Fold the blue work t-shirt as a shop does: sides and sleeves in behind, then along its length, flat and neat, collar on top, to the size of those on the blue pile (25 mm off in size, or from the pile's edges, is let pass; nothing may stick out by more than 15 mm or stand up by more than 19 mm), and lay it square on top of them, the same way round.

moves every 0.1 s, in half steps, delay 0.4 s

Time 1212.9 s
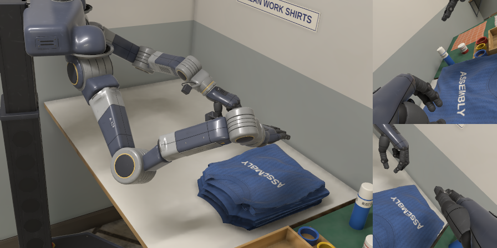C529 R560663507514597522554474580030t555604574i527644597m504654602r482645597l461623585e478661484 L550678574529595486413532539018t515470625i523436625m506436625r490460566l479461560e470655657

L512516510500512497500
L510516507497512497500
L510516507497512497500
L511516509499512496500
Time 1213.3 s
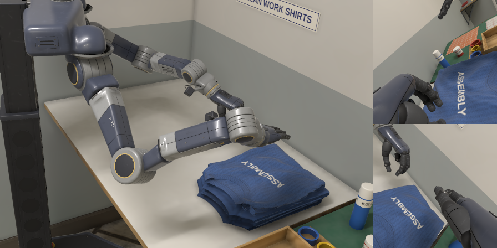C529 R560663507514597522554474580030t555604574i527644597m504654602r482645597l461623585e478661484 L553681576529594482419534547019t515470625i523436625m506436625r490460566l479461560e469655660

L510516507497512494500
L508516506496512496500
L510518505496512496500
L510520505496510496500
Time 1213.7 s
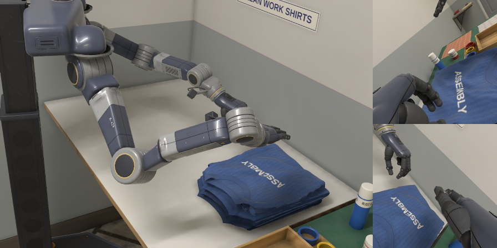C529 R560663507514597522554474580030t555604574i527644597m504654602r482645597l461623585e478661484 L556685578529593478424536554019t515470625i523436625m506436625r490460566l479461560e469654661

L510522502496510496500e502504490
L510522502496508496500e502508487
L510520502496508496500e498516483
L507520499496510496500e495520477
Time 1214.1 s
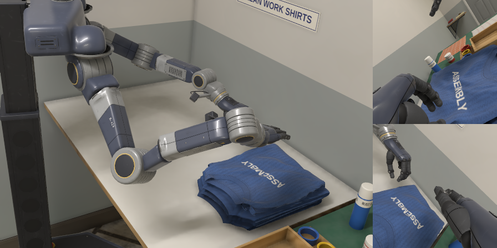C529 R560663507514597522554474580030t555604574i527644597m504654602r482645597l461623585e478661484 L559689579530592474431540560019t515470625i523436625m506436625r490460566l479461560e469654662

L504520499496510496500
L503520497496506496500
L502520496
L502516496
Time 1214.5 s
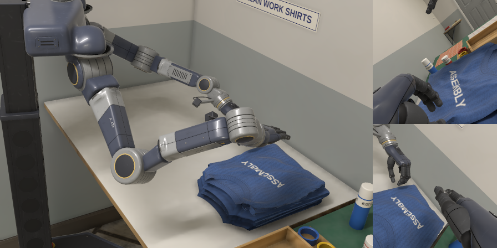C529 R560664507514597522554474580030t555604574i527644597m504654602r482645597l461623585e478661484 L562694579531590469436544563019t515470625i523436625m506436625r490460566l479461560e469656659

L500516497500502500500
L500516497
L499514496
L499508496
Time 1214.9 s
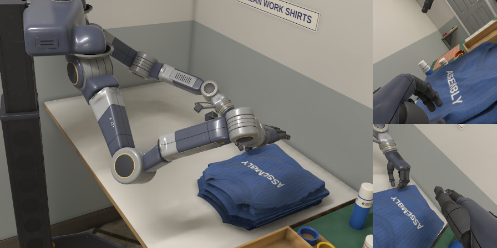C529 R560663507514597522554474580030t555604574i527644597m504654602r482645597l461623585e478661484 L564699578531588465440547565019t515470625i523436625m506436625r490460566l479461560e468660655

hold
hold
L497498503
hold
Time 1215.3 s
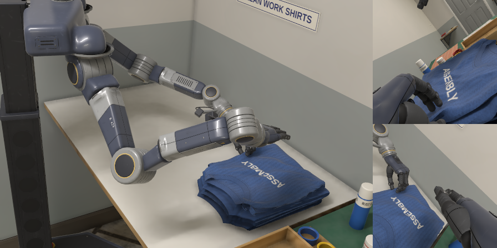C529 R560663507514597522554474580030t555604574i527644597m504654602r482645597l461623585e478661484 L564703577531588465441547565019t515470625i523436625m506436625r490460566l479461560e468662651

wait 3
L496496501
hold
L496496501
hold
hold
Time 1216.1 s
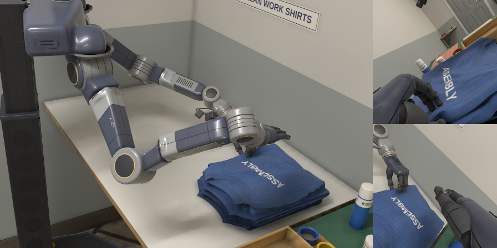C529 R560663507514597522554474580030t555604574i527644597m504654602r482645597l461623585e478661484 L564703576531588465440547565019t515470625i523436625m506436625r490460566l479461560e468662651

L499500499507500504500t500495500i500504500m500503500
L500500497514500512500t500494500i500505500m500505500
L499500499511500509500t500494500i500505500
Lt500494500i500506500m500505500
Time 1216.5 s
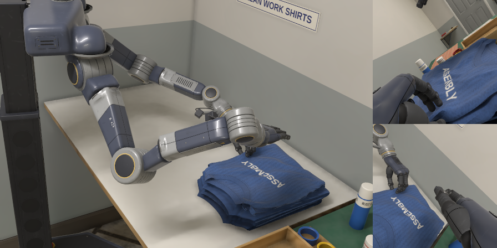C529 R560663507514597522554474580030t555604574i527644597m504654602r482645597l461623585e478661484 L564703576531588465440547565019t515470625i523436625m506436625r490460566l479461560e467662651

L494502503497500497500t500495500i500506500m500505500
L493500504495500494500t500494500i500506500m500505500
L493500504492500494500t500494500i500506500m500506500
L496500504492500494500t500492499i500507499m500506499
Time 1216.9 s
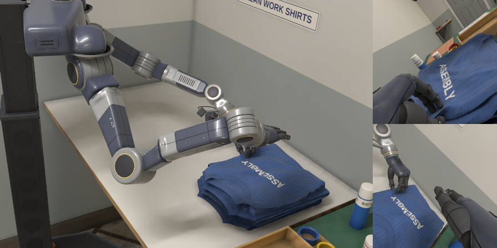C529 R560664507514597522554474580030t555604574i527644597m504654602r482645597l461623585e478661484 L564704576526592471438539568008t515465625i523441626m506441625r490460566l479461560e471657650

Lt500492499i500508498m500507499
Lt500496499m500508499
Lt500496498i499504499m500508498
L496498501t502477493i496511496m499512494r500500499l500500499
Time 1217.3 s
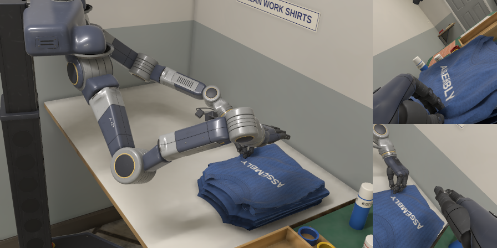C529 R560663508514597522553474580030t555604574i527644597m504654602r482645597l461623585e478661484 L564704576529590467440544566001t515461626i524446627m506445627r490460566l479461560e469660651

Lt504461485i494516493m498517490r500500497l500500497
Lt506451475i492521489m497521485l501500497
L496498501t507452475m497522486r500500497
L497496503i493522489r500500497l501499498
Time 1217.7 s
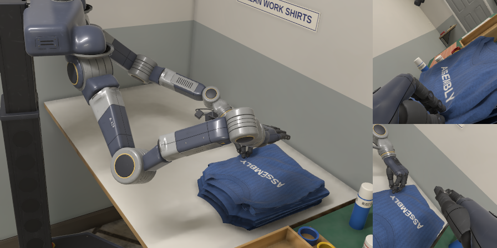C529 R560663507514597522554474580030t555604574i527644597m504654602r482645597l461623585e478661484 L564704576530589466440545566000t514464626i525450626m507448627r490460566l479461560e468662651

L496496504l501499498
L496494504r500500497l500500498
L494496505i492521489r500500497l500500498
L494496505l500500498
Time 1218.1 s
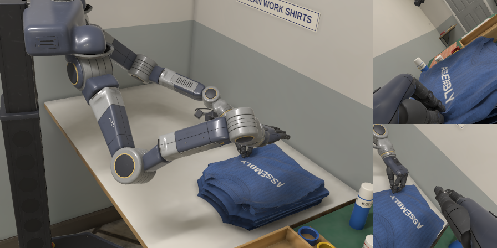C529 R560663507514597522554474580030t555604574i527644597m504654602r482645597l461623585e478661484 L564704576530589466440545566000t514461626i524450626m506448627r490460563l479461557e468662651

L494498505r500499497l500499498
L494498505l500499498e501496507
L493498507
L493498507r500499499l500499499
